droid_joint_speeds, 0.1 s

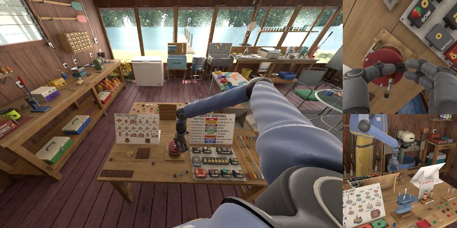R joints 86 49 -118 110 -62 -13 -44, 636 -312 105, 0 0 -100, -98 -21 0, 20, tips 0 -22 158, 15 21 160, -15 21 160. Torso joints 922. Base. Camera 137 -40 937, 72 -28 -63, -37 -93 0

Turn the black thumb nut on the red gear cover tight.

[0.08, -0.04, -0.12, 0.00, 0.08, 0.03, -1.71, 0.93, 0.000, 0.015, 0.000, 0.000, -0.014, 0.000, 0.000, -0.020, 0.000, 0.001, 0.000, 0.000, 0.00]
